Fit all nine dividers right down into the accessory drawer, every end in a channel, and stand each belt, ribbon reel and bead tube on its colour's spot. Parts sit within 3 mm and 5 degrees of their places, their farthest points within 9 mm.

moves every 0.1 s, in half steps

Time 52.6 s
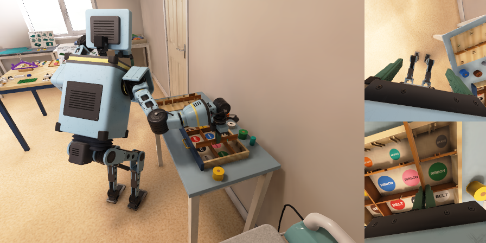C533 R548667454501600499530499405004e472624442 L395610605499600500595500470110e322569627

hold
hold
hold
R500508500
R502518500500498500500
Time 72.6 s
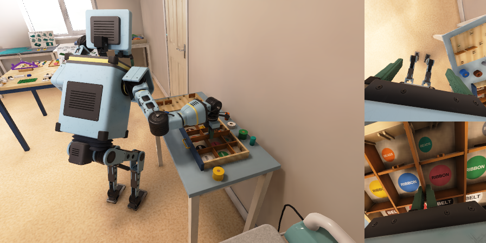C533 R542676476500600500530500405004e472627443 L395610605499600500595501470110e322569627

hold
hold
R500506500
R500514500
R500522502
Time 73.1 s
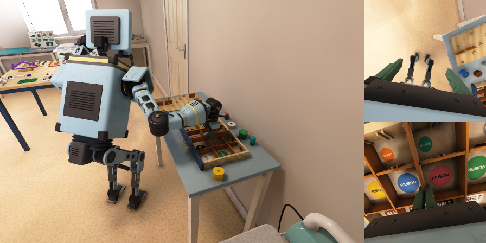C533 R542677476500600500530499405004e472628443 L395610605499600500595500470110e322569627

R500524502
R500522502
R500520500
R500514502
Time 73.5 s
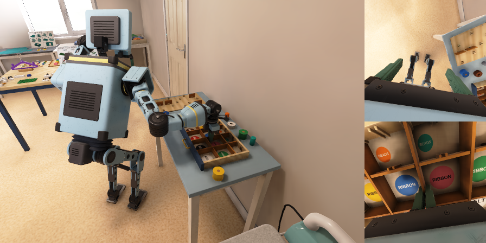C533 R542680476501600500530499405004e472629443 L394610605499600500595500470110e322569627

R500512502
R500514502
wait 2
R500508502
R500502502502500502511
hold
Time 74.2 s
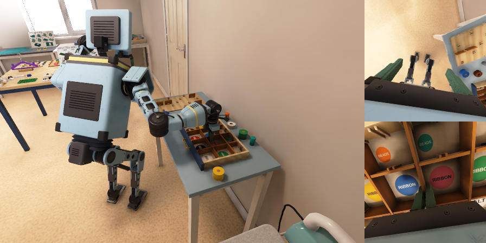C533 R542680476500600500530500405005e472629443 L395610605499600500595500470110e322569627

hold
R500498500
R500496500
R500482500
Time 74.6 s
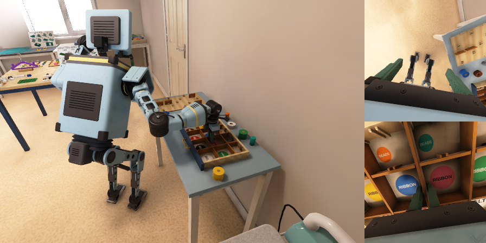C533 R542680476500600500530500405015e472629443 L395610605499600500595500470110e322569627

R500464500
R500440500
R498424508498500500509
R495430538
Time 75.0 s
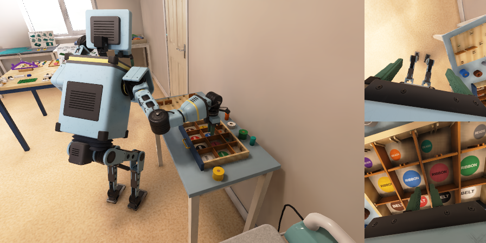C533 R542666478500600500530500405024e473625443 L395610605499600500595501470110e322569627

R491448570500500500500e530478512
R485470592
R480486602
R476494608
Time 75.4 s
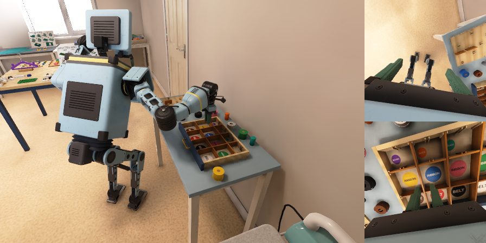C533 R538661498500600500530500405024e481622446 L395610605499600500595501470110e322569627

R472498608500498500500
R468498607
R464498605
R460498601
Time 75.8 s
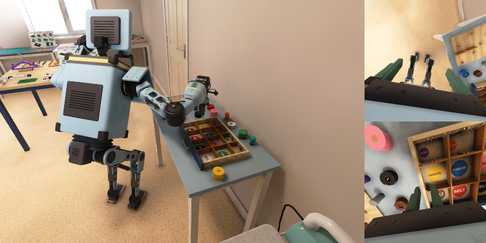C533 R530660521500600500531500405024e491622454 L395610605499600500595501470110e322569627

R454500599
R450500599e551484551
R446500595500498500500e551480555
R439500593e551478561
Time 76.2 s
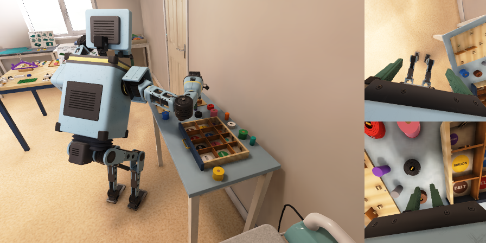C533 R518661542500600499532499405024e502619466 L395610605499600500595501470110e322568627

R435500589e549478569
R429498585502500500500
R425498583
R423498579502498500500
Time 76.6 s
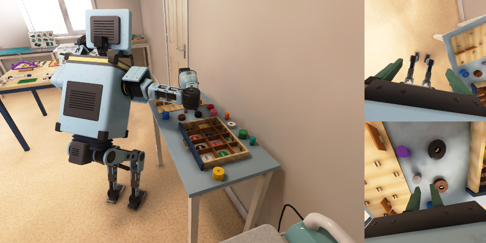C533 R502661560500600500532500405024e513614482 L395610605499600500595501470110e322569627

R419500575
R415500571
R413500565
R409500563
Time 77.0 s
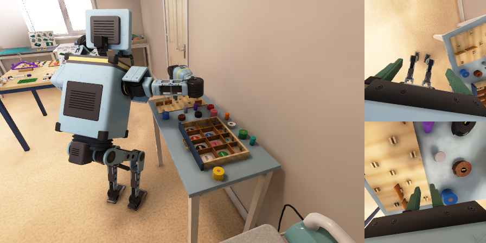C533 R486661573499600499532500405024e519608504 L395610605499600500595501470110e322568627

R405500560e508476616
R403502556502498500500e500482618
R403508552e490484618
R407520546e480488616
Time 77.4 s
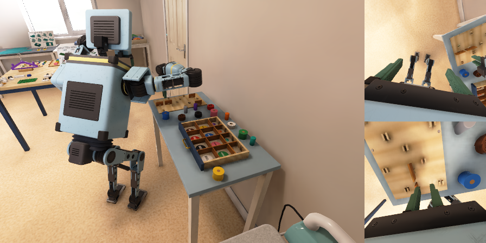C533 R465661585500600500533500406024e519603530 L395610605499600500595501470110e322568627

R417532537500500502500
R444534525
R474532512
R492522504
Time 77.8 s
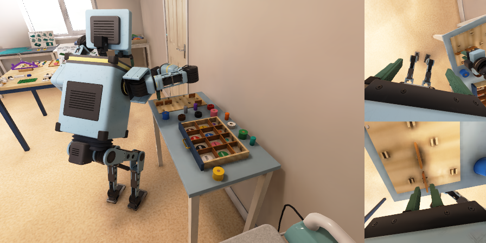C533 R452669591499600499533500406024e514603546 L395610605499600500595501470110e322569627

R498510500
hold
hold
R502508500
R502516500
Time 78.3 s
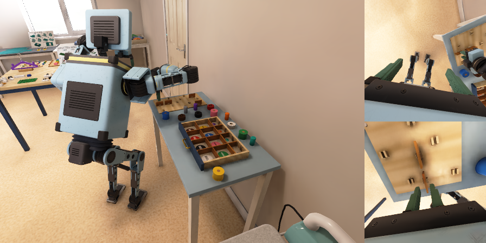C533 R452670591499600500533500406024e514604546 L395610605499600500595500470110e322569627

R502524500
R502528500e498498504
R500526500e498488506
R500520500e496494506
